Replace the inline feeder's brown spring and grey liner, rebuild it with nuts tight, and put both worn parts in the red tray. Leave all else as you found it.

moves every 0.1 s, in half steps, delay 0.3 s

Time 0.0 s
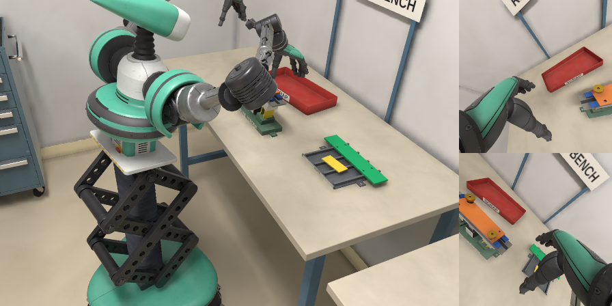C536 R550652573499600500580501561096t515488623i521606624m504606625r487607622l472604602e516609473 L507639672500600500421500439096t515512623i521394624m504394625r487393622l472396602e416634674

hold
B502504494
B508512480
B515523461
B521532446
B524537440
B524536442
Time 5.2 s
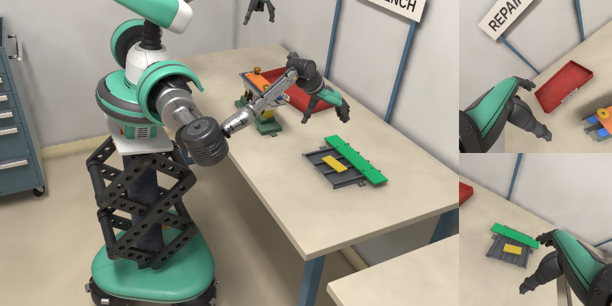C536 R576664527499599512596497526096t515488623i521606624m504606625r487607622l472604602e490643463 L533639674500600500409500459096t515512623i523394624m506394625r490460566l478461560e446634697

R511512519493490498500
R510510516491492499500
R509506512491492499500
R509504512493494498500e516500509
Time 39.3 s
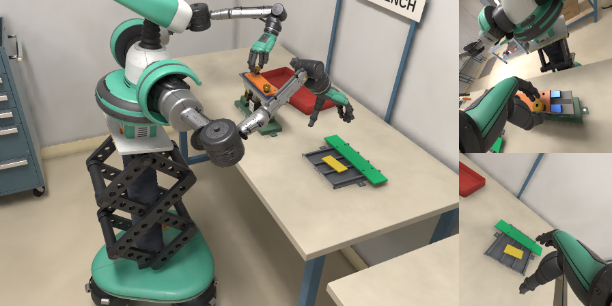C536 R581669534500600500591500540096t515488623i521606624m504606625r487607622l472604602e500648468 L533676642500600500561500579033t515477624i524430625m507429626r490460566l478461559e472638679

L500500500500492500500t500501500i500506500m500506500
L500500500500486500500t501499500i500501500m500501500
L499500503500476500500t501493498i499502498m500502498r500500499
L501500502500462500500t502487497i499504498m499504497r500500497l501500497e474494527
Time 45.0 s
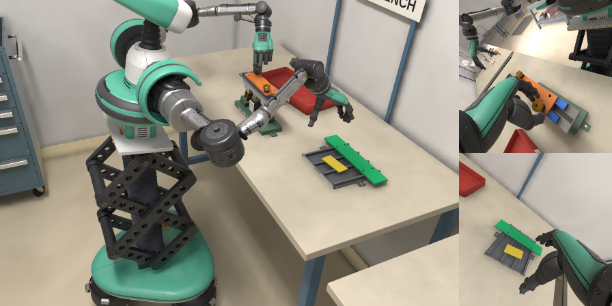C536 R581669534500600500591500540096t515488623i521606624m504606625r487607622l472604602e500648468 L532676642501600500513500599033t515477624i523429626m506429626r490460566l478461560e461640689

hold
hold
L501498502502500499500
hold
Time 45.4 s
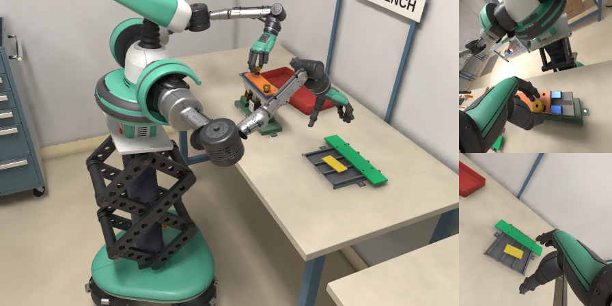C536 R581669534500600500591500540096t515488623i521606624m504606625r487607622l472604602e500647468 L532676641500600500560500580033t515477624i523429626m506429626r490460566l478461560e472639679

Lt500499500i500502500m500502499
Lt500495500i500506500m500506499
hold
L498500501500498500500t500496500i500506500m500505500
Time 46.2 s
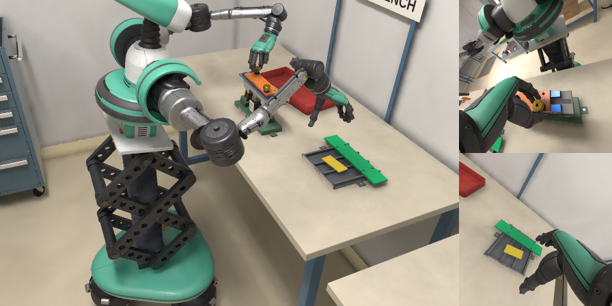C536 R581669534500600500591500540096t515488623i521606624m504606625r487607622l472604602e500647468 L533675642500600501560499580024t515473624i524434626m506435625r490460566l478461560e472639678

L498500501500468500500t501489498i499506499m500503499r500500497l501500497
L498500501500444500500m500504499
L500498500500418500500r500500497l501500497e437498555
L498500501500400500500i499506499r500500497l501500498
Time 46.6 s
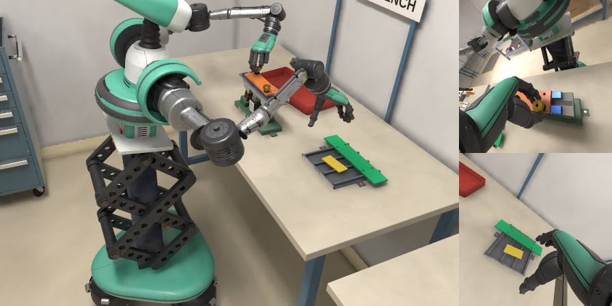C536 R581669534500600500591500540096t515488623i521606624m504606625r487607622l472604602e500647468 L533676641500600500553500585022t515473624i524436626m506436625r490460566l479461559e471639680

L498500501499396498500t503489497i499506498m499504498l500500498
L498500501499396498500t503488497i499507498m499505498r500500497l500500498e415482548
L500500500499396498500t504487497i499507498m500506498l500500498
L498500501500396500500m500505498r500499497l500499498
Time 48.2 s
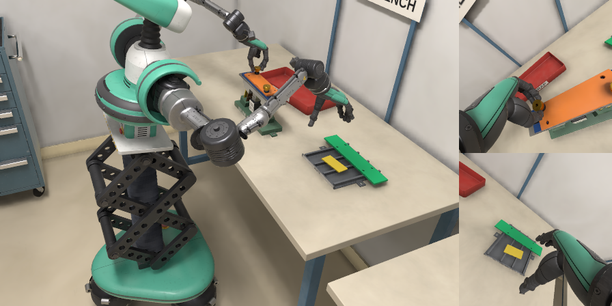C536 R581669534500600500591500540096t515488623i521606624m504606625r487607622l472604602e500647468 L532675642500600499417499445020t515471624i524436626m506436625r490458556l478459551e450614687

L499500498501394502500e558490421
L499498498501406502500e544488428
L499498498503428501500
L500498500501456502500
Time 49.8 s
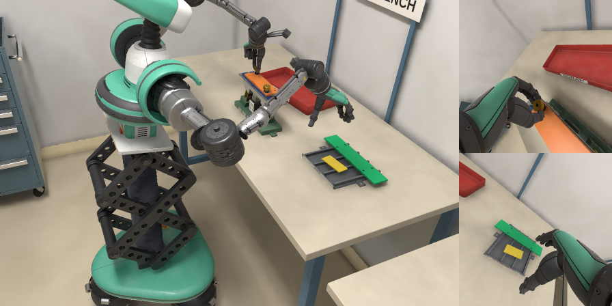C536 R581669534500600500591500540096t515488623i521606624m504606625r487607622l472604602e500647468 L532675641500600500496500400024t516473625i523434626m506435625r490458556l478459551e466608667

L500500500500608500500i500498499r501503504l500501504e430534575
L500500500500608500500r500501505
L499500503500608500500r500501505l500500502e439552561
L499502503498608501500
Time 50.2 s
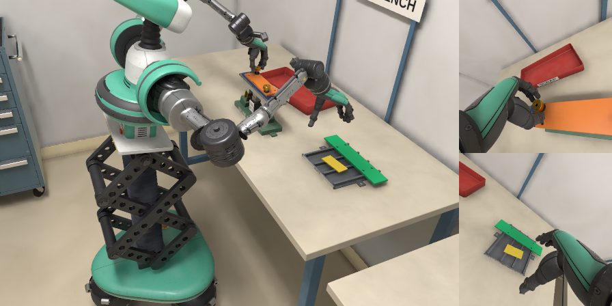C536 R581669534500600500591500540096t515488623i521606624m504606625r487607622l472604602e500648468 L532675641500600500427499431033t515477625i523429626m506430625r490458559l478460553e452610682

L503500501498604501500
L503500501498602501500r500500502l501500502
L503500501498600501500e516574520
L501500502498602501500
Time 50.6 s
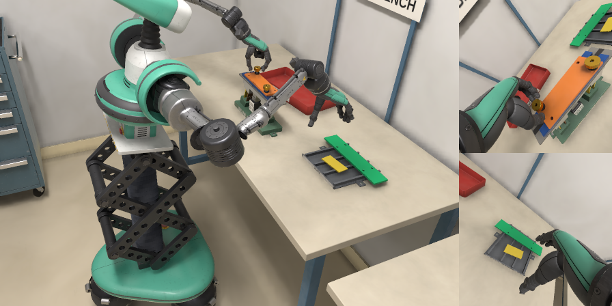C536 R581669534500600500591500540096t515488623i521606624m504606625r487607622l472604602e500648468 L532675641499600500400499502033t515478625i523429625m506429625r490460564l478460557e441620694

L501502502498606501500l500500501
L502500499498608501500
L501500497498610501500
L500500500500610500500e585514452
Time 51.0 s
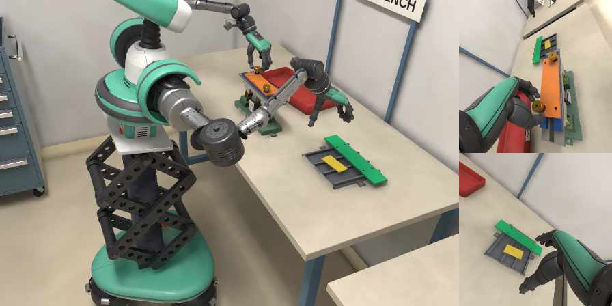C536 R581669534500600500591500540096t515488623i521606624m504606625r487607622l472604602e500647468 L532675642500600501426499567033t515478625i523429625m506429625r490460566l479460559e443633698

L500500500500610500500
L499498498500608500500e586496432
L499502498503592501500
L502500499503570501500e548488446
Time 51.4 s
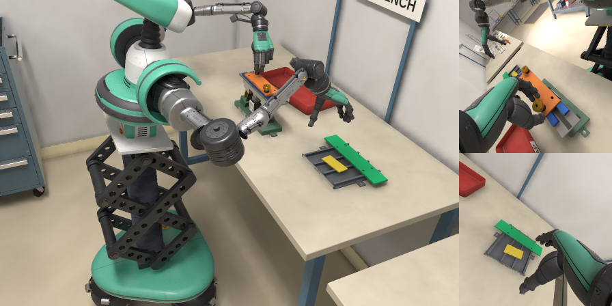C536 R581669534500600500591500540096t515488623i521606624m504606625r487607622l472604602e500647468 L533675642500600500493500600033t515478625i523429625m506429625r490460566l478460559e457639692

L500496500503540501500
L498498501503516501500
hold
L501500502502500499500
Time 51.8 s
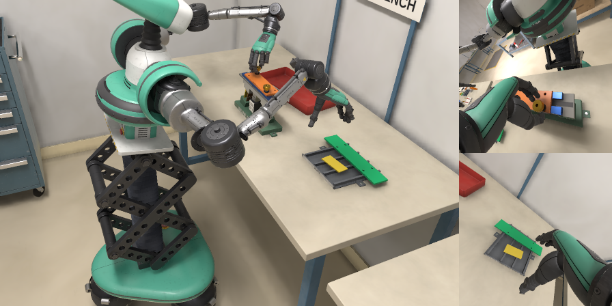C536 R581669534500600500591500541096t515488623i521606624m504606625r487607622l472604602e500648468 L533676641500600499555501583033t515478625i523429625m506429625r490460566l478460559e471639680

Lt500498500i500501500m500501500
Lt500494500i500504500m500505500
hold
L498500501500498500500t500494500i500505500m500505500
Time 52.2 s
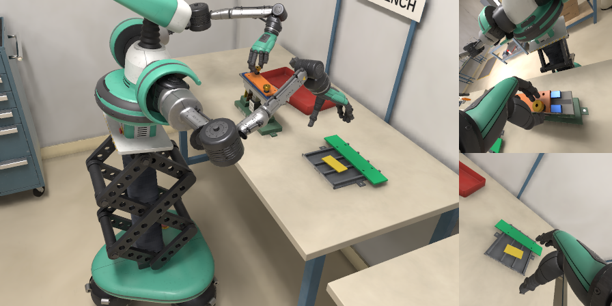C536 R581669534500600500591500540096t515488623i521606624m504606625r487607622l472604602e500647468 L533675642500600500561500579033t515478625i523429625m506429625r490460566l478460559e472638678

L498500501499496498500t500495500i500505500m500505500
L500500500499494498500t500500499i500505500m500505500
L500500500500490500500t500497499i500501500m500501499
L500500500500478500500t501491498i500502499m500503498r500500498l501500499
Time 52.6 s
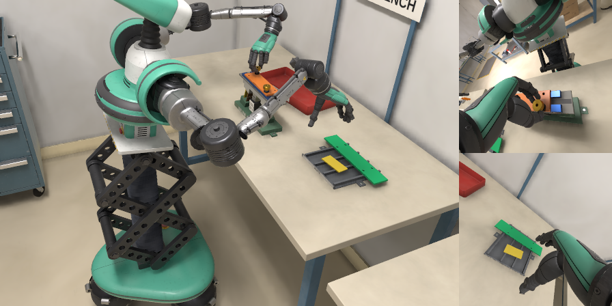C536 R581669534500600500591500540096t515488623i521606624m504606625r487607622l472604602e500647468 L533675642500600501561500580024t515473625i523433625m506434625r490460566l478460559e472638678

L500500500500468500500t501485496i499504498m500504497r500500497l501500497
L498500501500442500500t502485496i499505498m500505498
L498500501500414500500i499506498m500506498r500500497l500500498e436494558
L498498501500396500500r500500497l500500498
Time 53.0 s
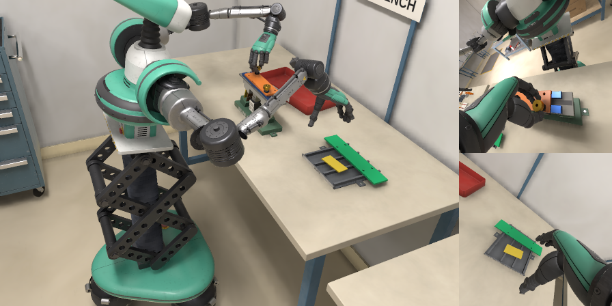C536 R581669534500600500591500540096t515488623i521606624m504606625r487607622l472604602e500647468 L533675642500600501553499585022t515472625i524435626m506436625r490460566l479460559e471638680

L498498501499390498500l500500498
L497498499499388498500r500500497l501499498e414484549
L499500498499390498500
L499500498499392498500r500499497l500499498e437462519
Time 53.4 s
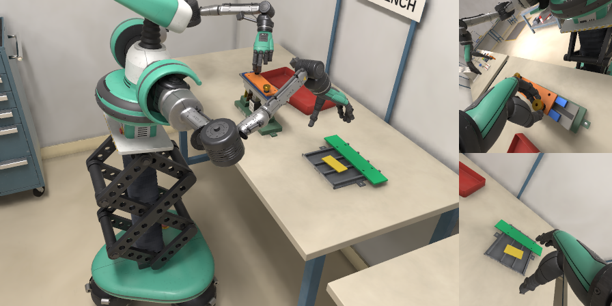C536 R581669534500600500591500540096t515488623i521606624m504606625r487607622l472604602e500648468 L533676642499600501502499600020t514470624i524435625m506436625r490460562l479460556e459638690

L500500500499396498500
L500500500500398500500
L499498498500400500500t504487497r500499498l500499498
L499498498502398499500e507446478
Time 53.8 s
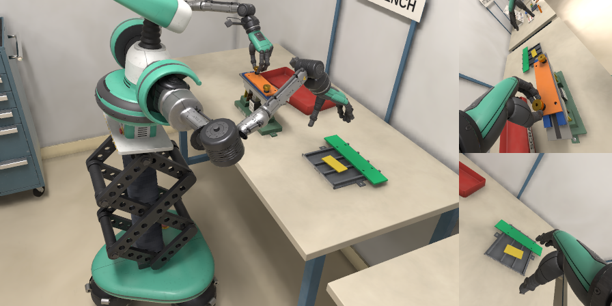C536 R581669534500600500591500540096t515488623i521606624m504606625r487607622l472604602e500648468 L533675642499600501431499572020t514471624i524435625m506436625r490460559l479459553e444633698

L500498500502394499500
L499498498502390499500r499499499
L501498497502388499500e561446441
L502498499504388499500
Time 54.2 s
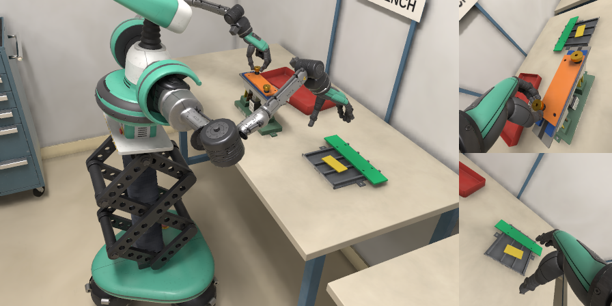C536 R581669534500600500591500540096t515488623i521606624m504606625r487607622l472604602e500648468 L532675642499600499400499509020t514471624i524435625m506436625r490459557l478458551e440624696

L502498499504388500500e575460421
L502498499503388501500
L502498499503388501500
L500498500503398501500e560492427
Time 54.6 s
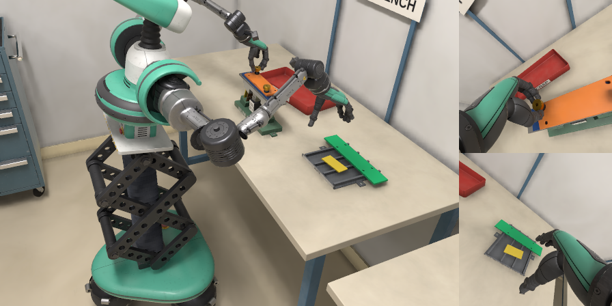C536 R581669534500600500591500540096t515488623i521606624m504606625r487607622l472604602e500648468 L532675642500600498423499437020t516470625i524435625m506436625r490458556l478458551e451614685

L500498500503420501500e540482434
L500498500503448501500
L500498500501474502500
hold
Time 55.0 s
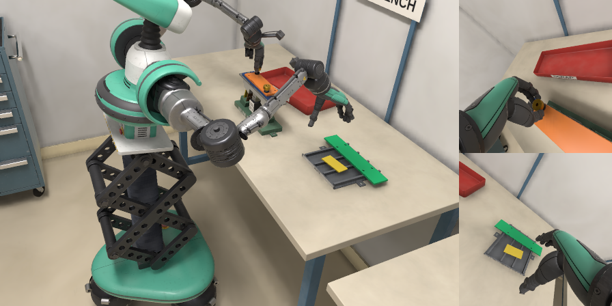C536 R581669534500600500591500540096t515488623i521606624m504606625r487607622l472604602e500648468 L532675641500600498488499401020t516470625i524435625m506436625r490458556l478458551e465611671

Lt500487496r500499500
hold
L500496500
L500494500
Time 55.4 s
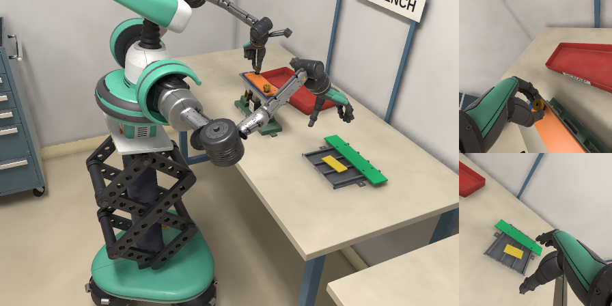C536 R581669534500600500591500540096t515488623i521606624m504606625r487607622l472604602e500647468 L532675641500600499513499401020t516470625i524435625m506436625r490458556l478458551e469610665

L501490502
L501490502
L500490500
L500490500
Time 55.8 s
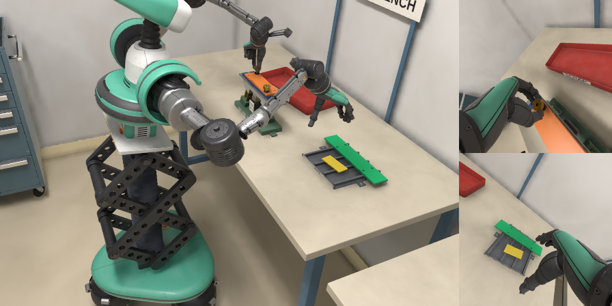C536 R581669534500600500591500540096t515488623i521606624m504606625r487607622l472604602e500647468 L532675641500600499513499401020t516470624i524435625m506436625r490457556l478458551e468609665

L498492501
hold
hold
L500498500
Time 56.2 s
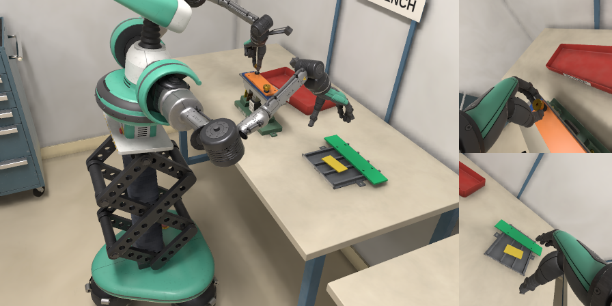C536 R581669534500600500591500540096t515488623i521606624m504606625r487607622l472604602e500647468 L532673642500600499512499401020t516470624i524435625m506436625r490457556l478458551e468609665

hold
L501494502500502500500
L501482508500506500500e489484498
L501472521500512500500e474470499
L504476539500524500500e464472513
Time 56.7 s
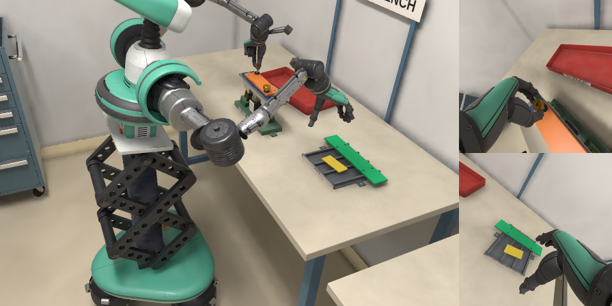C536 R581669534500600500591500540096t515488623i521606624m504606625r487607622l472604602e500647468 L532672642500600499512499401020t516470624i524435625m506436625r490457556l478458551e468609665

L505488554500534500500e460488536
L506496562502538499500
L507502566501540497500
L509508565499540498500
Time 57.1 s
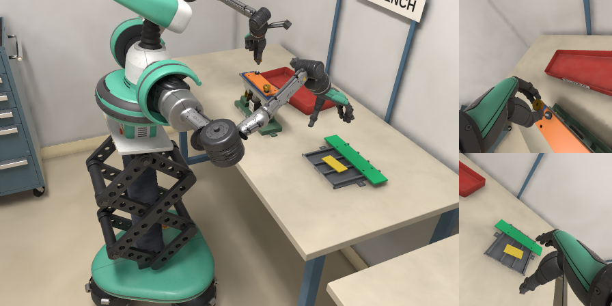C536 R581669534500600500591500540096t515488623i521606624m504606625r487607622l472604602e500648468 L533668647499600499500499400020t516470624i524435625m506436625r490457556l478458551e464604666

L508510563500540500500
L508512563500540500500
L508514563500540500500
L507516566502540499500
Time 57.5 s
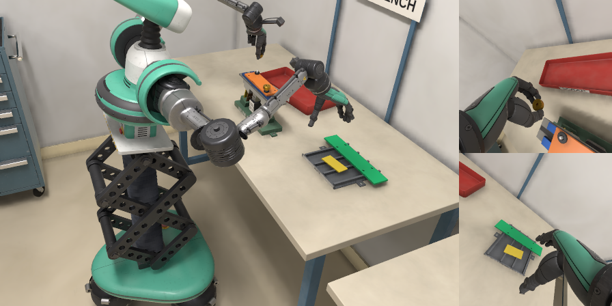C536 R581669534500600500591500540096t515488623i521606624m504606625r487607622l472604602e500648468 L535669661500600499472499404020t516470624i524435625m506436625r490457556l478458551e455606677

L509516565501540497500
L508518563499538498500
L508522563500538500500
L509524565500540500500
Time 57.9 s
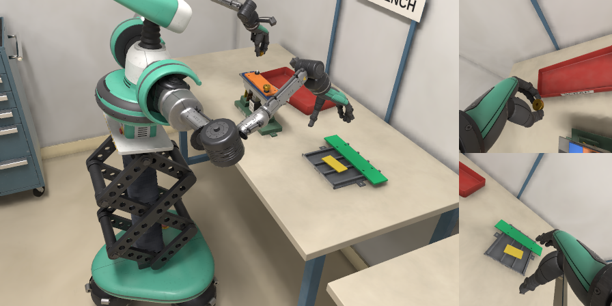C536 R581669534500600500591500540096t515488623i521606624m504606625r487607622l472604602e500648468 L536672674500600500445500416020t516470624i524435625m506436625r490457556l478458551e446611687

L507524566499540498500
L507526566501540497500
L508528563502540499500e475528518
L508530563500540500500
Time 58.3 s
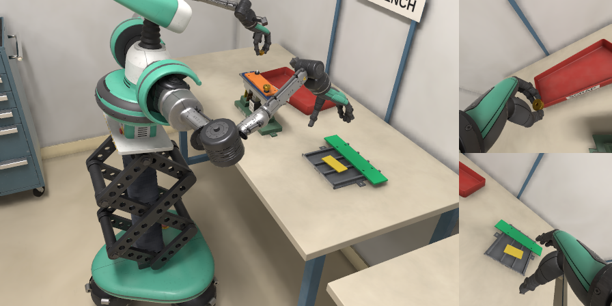C536 R581669534500600500591500540096t515488623i521606624m504606625r487607622l472604602e500647468 L538677687500600499424499435020t516470624i524435625m506436625r490457556l478458551e438619695

L508532563499540498500
L508536563499540498500
L508540563502540499500
L508546563502540499500
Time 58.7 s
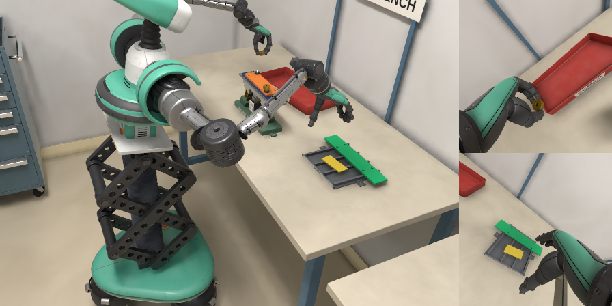C536 R581669534500600500591500540096t515488623i521606624m504606625r487607622l472604602e500648468 L540683700500600499409499459020t516470624i524435625m506436625r490457556l478458551e433626699

L510552562501540497500
L510560562499542498500
L509570560500540500500
L507584553502534499500
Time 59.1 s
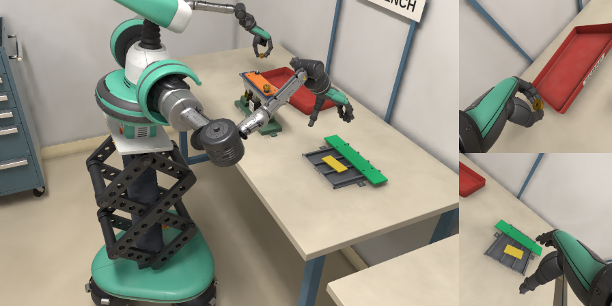C536 R581669534500600500591500540096t515488623i521606624m504606625r487607622l472604602e500648468 L541692714500600499401500486020t516470624i524435625m506436625r490457556l478458551e434634701

L506586540501526497500e544552486
L502572523502516499500
L501548508
L500528500
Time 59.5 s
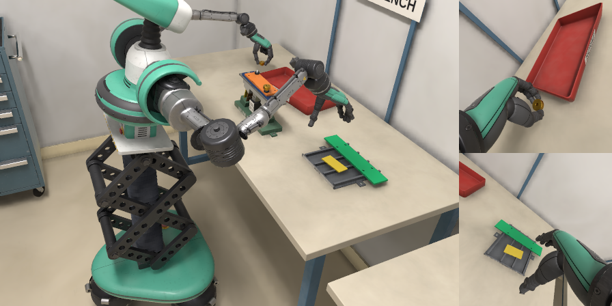C536 R581669534500600500591500540096t515488623i521606624m504606625r487607622l472604602e500648468 L543708725500600499401500512020t516470624i524435625m506436625r490457556l478458551e442645700

L500514500
L500504500
hold
hold
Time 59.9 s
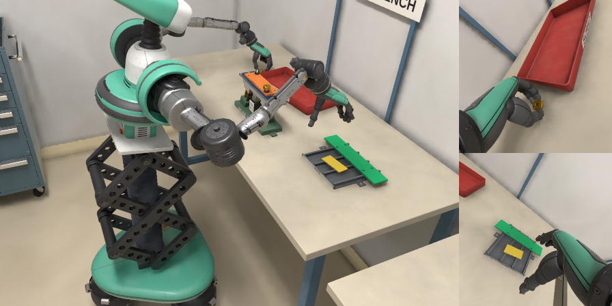C536 R581669534500600500591500540096t515488623i521606624m504606625r487607622l472604602e500648468 L543718727500600500401500516020t516470624i524435625m506436625r490457556l478458551e447651698

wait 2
L498500501
L498504501
L500506500
L500506500
L500506500
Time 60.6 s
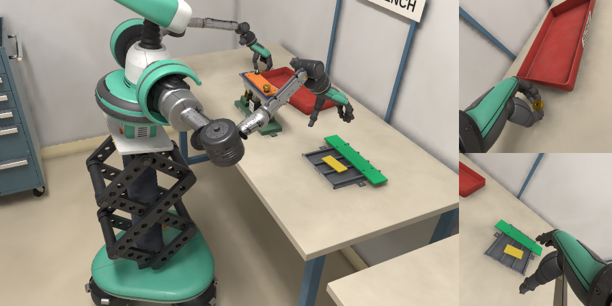C536 R581669534500600500591500540096t515488623i521606624m504606625r487607622l472604602e500648468 L543718727500600500401500516020t516470624i524435625m506436625r490457556l478458551e447652698

L500506500
L500506500
L500506500
L498508501
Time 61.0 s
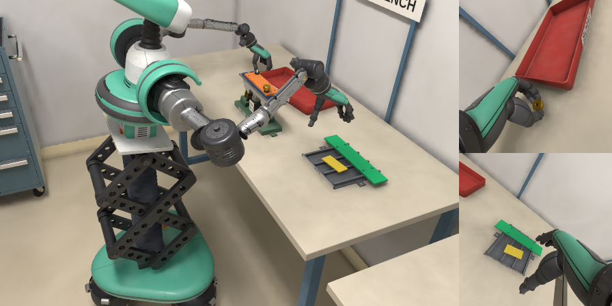C536 R581669534500600500591500540096t515488623i521606624m504606625r487607622l472604602e500648468 L543720727500600500401500516020t516470624i524435625m506436625r490457556l478458551e447653698

L500498500
hold
L500500500
hold
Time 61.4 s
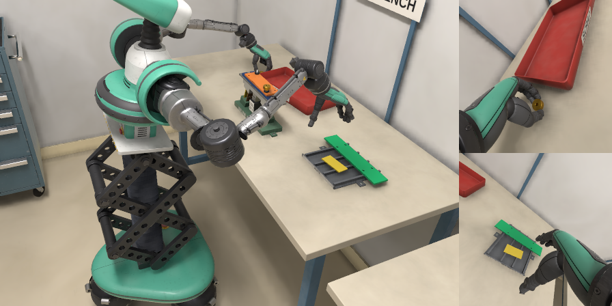C536 R581669534500600500591500540096t515488623i521606624m504606625r487607622l472604602e500648468 L543720727500600500401500516020t516470624i524435625m506436625r490457556l478458551e447653698

hold
hold
Lt500491498i499505499m500504499
L499498503t500497500i500502500m500501500
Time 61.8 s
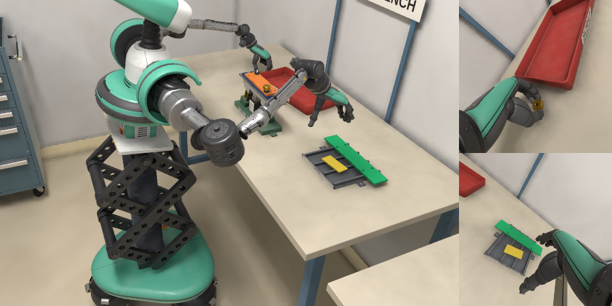C536 R581669534500600500591500540096t515488623i521606624m504606625r487607622l472604602e500648468 L543720727500600500401500516020t516470624i524435625m506436625r490457556l478458551e447653698

L498496501t500501500i500499500m500499500
L500494500t500501500i500499500m500499500
L500484500t500501500i500498500m500498500
L500470500t500502500i500497500m500498500
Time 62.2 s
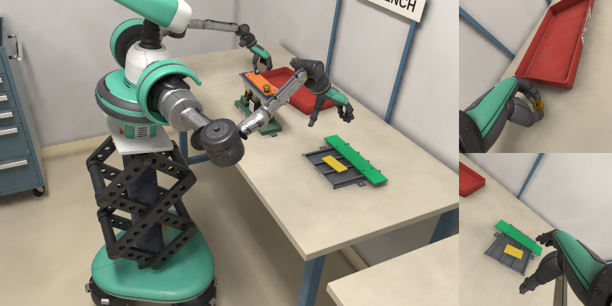C536 R581669534500600500591500540096t515488623i521606624m504606625r487607622l472604602e500648468 L543720728500600500401500516021t515471625i524434625m506436626r490457556l478458551e447653698

L499452496499502498500t500506500i500495500m500494500r500501501l500501501
L498438488500504500500r500501504
L499422473500510500500i500498500l501502505
L497414452500518500500r500501507l500501503e483460506
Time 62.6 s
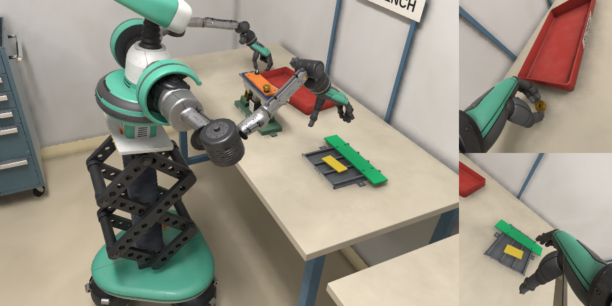C536 R581669534500600500591500540096t515488623i521606624m504606625r487607622l472604602e500648468 L543716728500600500401500516026t515473625i524431625m506433626r490457556l478458551e447652698

L497416433500524500500l501501506e482460504
L496424420500528500500r500501505e486466503
L496432414500530500500r500500502l501501504
L495442410499532503500r500500501
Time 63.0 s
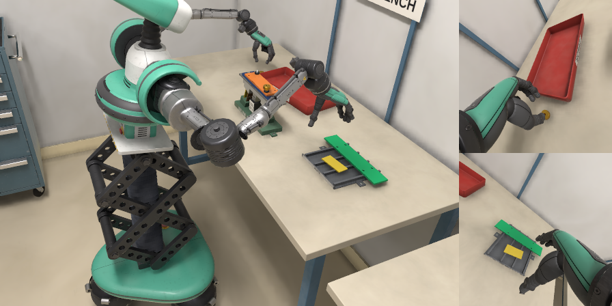C536 R581669534500600500591500540096t515488623i521606624m504606625r487607622l472604602e500648468 L543700721501600500403501525035t515478625i524428625m506428626r490459562l478460555e443645700

L497444405498534501500
L496450401500536500500
L495454400500536500500e514480493
L494456398498536501500e516478490
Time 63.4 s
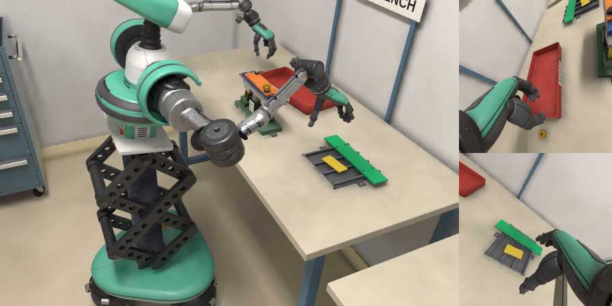C536 R581669534500600500591500540096t515488623i521606624m504606625r487607622l472604602e500648468 L542686703500600500411500546035t515478625i524428625m506428626r490459566l479461559e441639700

L496460397498536501500e523480487
L496466397500538500500e527484486
L496466397500538500500
L496468395498538501500
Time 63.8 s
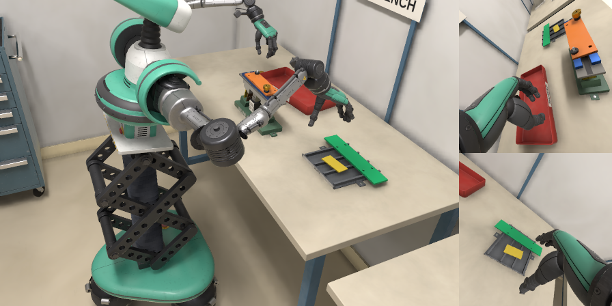C536 R581669534500600500591500540096t515488623i521606624m504606625r487607622l472604602e500647468 L542677682501600500426501567035t515478625i524428625m506428626r490459566l479461559e442635699

L496470395498538501500
L495474393500538500500e543488473
L495476393501538502500e547484470
L497476393500538500500e548482461
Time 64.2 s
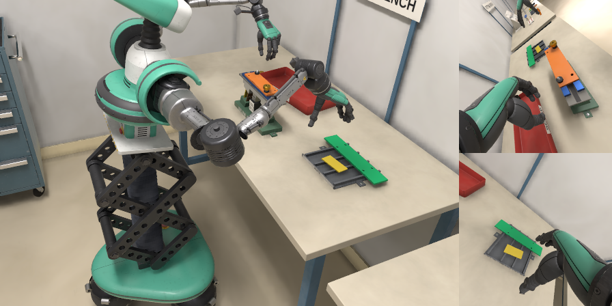C536 R581669534500600500591500540096t515488623i521606624m504606625r487607622l472604602e500647468 L541670660501600500447501585035t515478625i524428625m506428626r490459566l479461559e449633695

L497480394500538500500
L497482394500538500500
L495486393498538501500
L495492393498536501500e553496446
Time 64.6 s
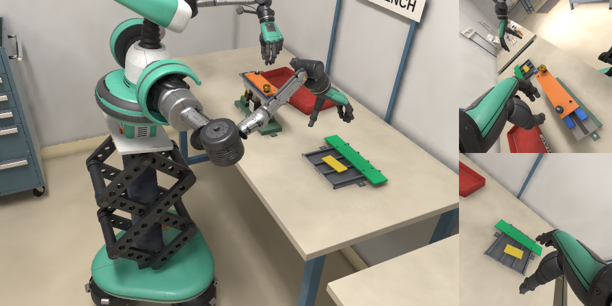C536 R581669534500600500591500540096t515488623i521606624m504606625r487607622l472604602e500647468 L541665638500600500472500596035t515478625i524428625m506428626r490459566l479461559e458630689

L494500398500536500500e551494441
L497508405500534500500e544498441
L497518433500524500500
L498526465500512500500
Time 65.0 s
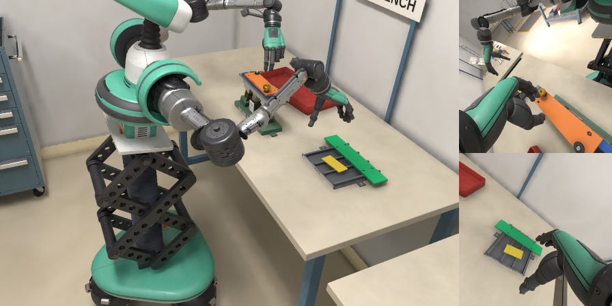C536 R581669534500600500591500540096t515488623i521606624m504606625r487607622l472604602e500648468 L540663616500600500498500600035t515478625i524428625m506428626r490459566l479461559e469629679

L500522489
L499516498498502501500
hold
hold
